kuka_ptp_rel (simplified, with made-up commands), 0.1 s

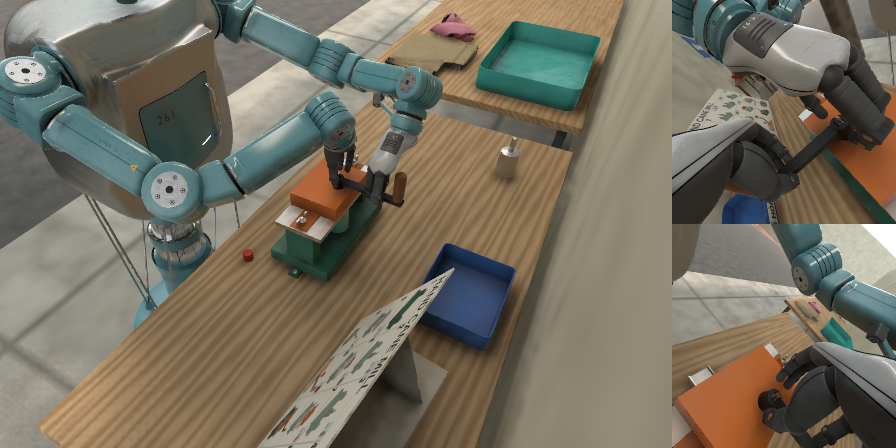R joints 73 2 -56 73 80 -83 -40, 481 81 186, 0 0 -100, -17 99 0, 40, tips 15 19 124, 24 74 125, 6 74 126. L joints 74 14 -47 57 83 -87 -58, 576 78 171, -3 0 -100, 1 100 0, 12, tips 16 -35 123, 21 -61 125, 4 -62 124. Torso joints 309. Base. Camera 852 -625 797, -34 64 -69, 88 48 1

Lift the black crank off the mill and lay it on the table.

R: PTP_REL {A1 -0.38, A2 -0.02, A3 -0.13, A4 -0.26, A5 -0.05, A6 0.17, A7 -0.44}
L: GRIP(0.0)
